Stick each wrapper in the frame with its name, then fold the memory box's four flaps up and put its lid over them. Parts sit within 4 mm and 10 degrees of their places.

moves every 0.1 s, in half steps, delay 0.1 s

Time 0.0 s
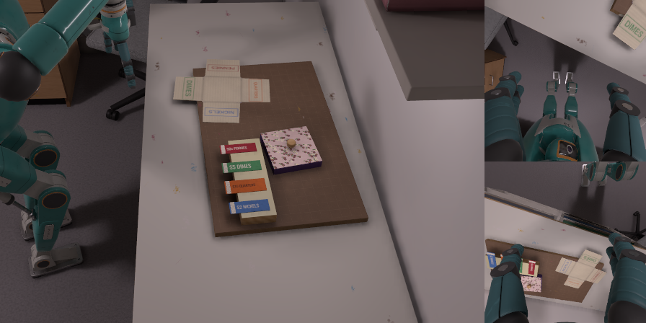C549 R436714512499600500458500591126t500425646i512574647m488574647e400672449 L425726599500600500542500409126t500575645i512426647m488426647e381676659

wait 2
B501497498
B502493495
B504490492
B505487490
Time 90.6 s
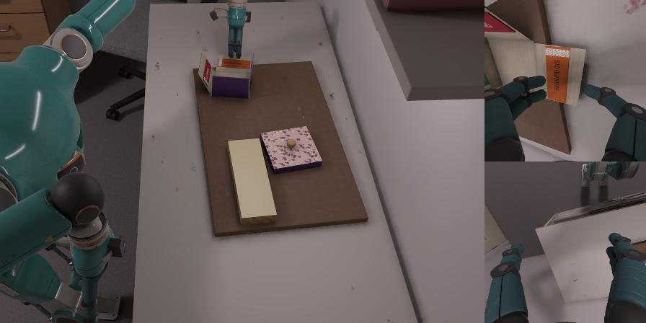C549 R448714365499600501511499599126t500425646i512574647m488574647e385672329 L507770598498594466507534594054t500536635i512465636m488465636e440704589

L497528502500502500500
L497530499
L498522497
L498512489
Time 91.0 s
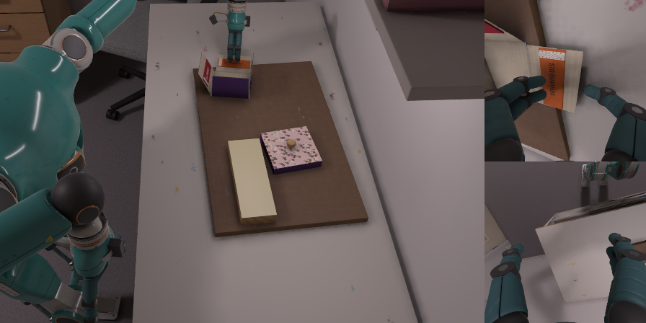C549 R448714365499600501511500599126t500425646i512574647m488574647e385672329 L506775598497594466508534594054t500536635i512465636m488465636e440705589

L498504482
L498500479
L498498479t500498497i500504495m500504495
L500498488496500501500t500495495i500505495
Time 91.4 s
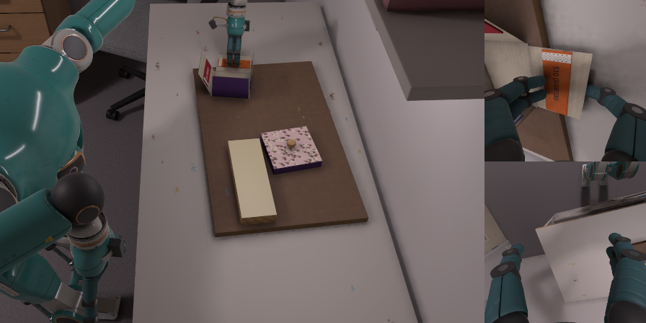C549 R448714365499600501511499599126t500425646i512574647m488574647e385672329 L506777595497594466508534594054t500536634i512465636m488465636e439705589

L500496500493500500500m500504496
L501494504491500501500i500504498m500504498
L502490506490500499500i500505499m500505499
L502488506491500501500t500499500i500505500m500505500
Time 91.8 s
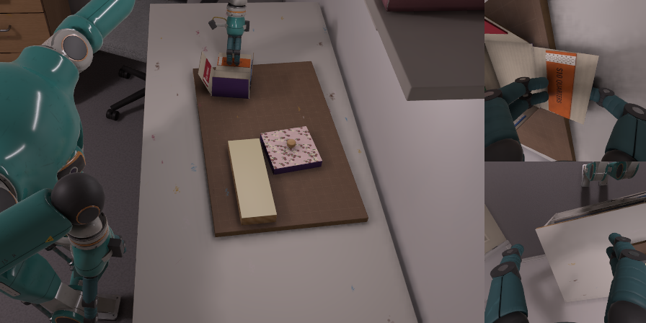C549 R448714365499600501511500599126t500425646i512574647m488574647e385672329 L506776594497592462507538592045t500532630i512470631m488470631e439705589

L501488504492500503500t500498500i500505500m500505500
L501488504t500494500i500505500m500505500
L501490504497500499500t500494500i500505500m500505500
L499490503i500505500m500505500
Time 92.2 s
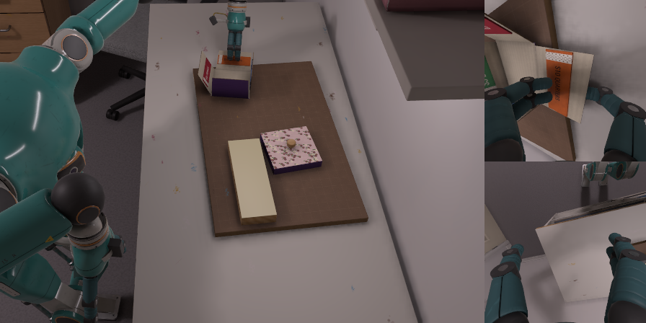C549 R448714365499600501511499599126t500425646i512574647m488574647e385672329 L506773595496590457507543590037t500529629i512476630m488475630e442707588

L499490503t500497500i500505500m500505500
L499490503t500497500i500505500m500505500
L501492502t500496500i500505500m500505500
L501492502t500496500i500505500m500505500
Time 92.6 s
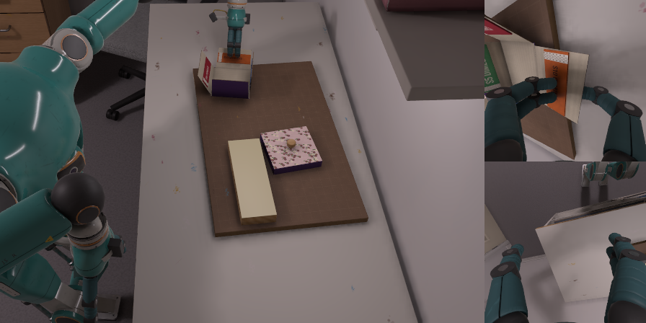C549 R448714365499600501511499599126t500425646i512574647m488574647e385672329 L506771595497590456507544590026t500524630i512481630m488481630e442706588

L499490503t500496500i500505500m500505500
L498490501t500496500i500505500m500505500
L500490500t500495500i500505500m500505500
L501490497t500500499i500499500m500505500
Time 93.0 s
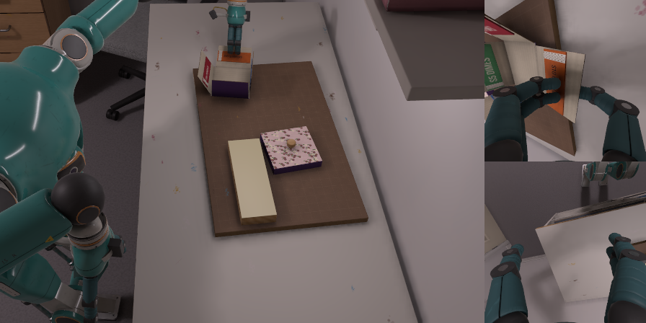C549 R448714365499600501511499599126t500425646i512574647m488574647e385672329 L506769596497590456507544590016t500520630i512486630m488487630e441706588

L501488497m500505500
L499486496t500498498i500501499m500501499
L500486493503500501500t500494498i500504499m500501499
L499482484521500498500t500491497i500507498m500502498
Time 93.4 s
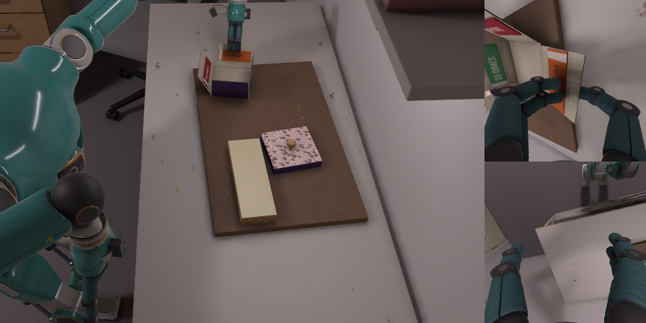C549 R448714365499600501511500599126t500425646i512574647m488574647e385672329 L506766595497590456507544590014t500520630i512487630m488491631e441704588

L496476476539500498500t500492496i500506497m500505497
L494476473550500496500t500494497
L497482471552500495500t500494498i500506498m500506498
L498488468550500496500
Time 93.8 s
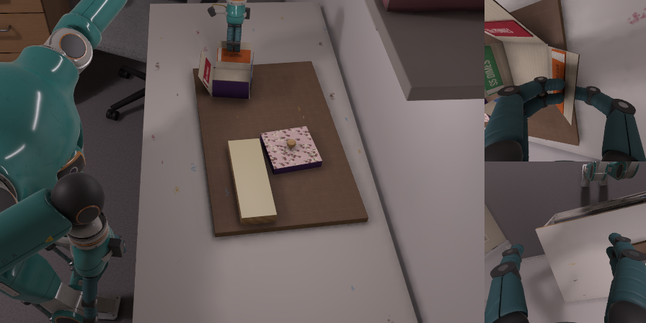C549 R448714364499600501511500599126t500425646i512574647m488574647e385672329 L505762591498598480508520598005t500514628i512491629m488492629e433696591

L498494468547500495500m500506498
L497500471538500496500t500495499i500504499m500505498
L498506472528498498500i500505498
L500510481516498499500i500505498m500505499
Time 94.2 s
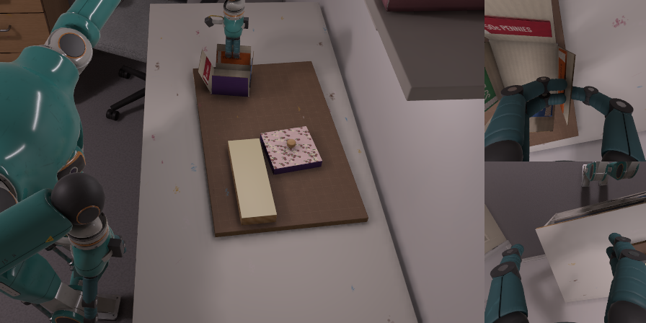C549 R448714364499600501511500599126t500425646i512574647m488574647e385672329 L505760585502599514508485599000t500511628i512494628m488494629e431693591

L500512488507500500500t500496498i500506497m500505498
Lt500496499
hold
hold
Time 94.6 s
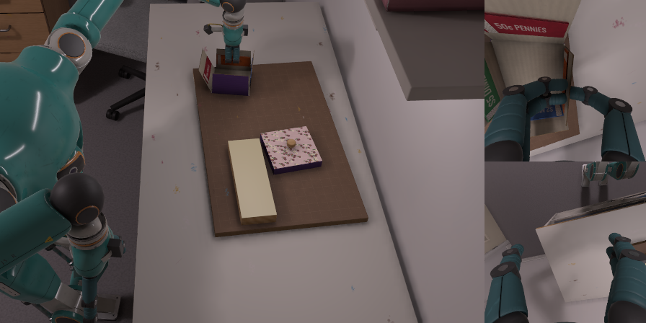C549 R448714364499600501511499599126t500425646i512574647m488574647e385672329 L505761582502597523508477597000t500511628i512496628m488496629e432694590

L498510497523502499500
L497512492544502497500e527508490
L498516482542502499500e536518489
L498520475531500499500e537524487
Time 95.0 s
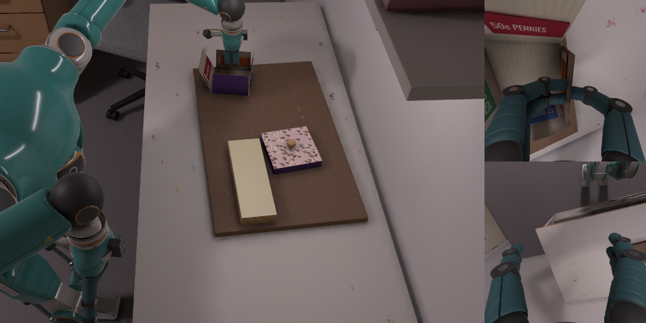C549 R448715364499600501511499599126t500425646i512574647m488574647e385672329 L505761581504592538508462592000t500511628i512496628m488496629e435695589

L496522472518500498500t500495499i500506497m500505498e528518488
L496524472506500501500
L496524476494500502500
L496528479488500503500i500507496
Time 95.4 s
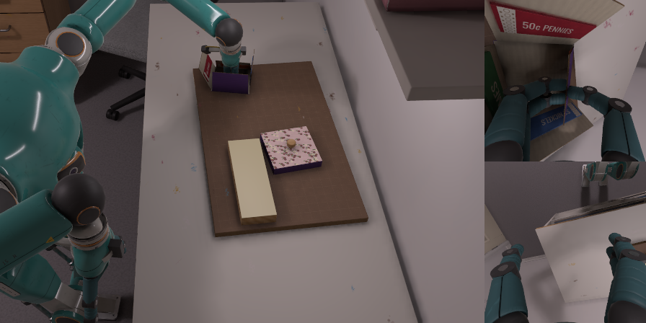C549 R448715364499600501511499599126t500425646i512574647m488574647e385672329 L504765576505586551508448585000t500511629i512496629m488496630e441699587

L498530482482500502500
L498530487476500504500
L499528491476500504500i500510492m500508494
L499526491476500504500
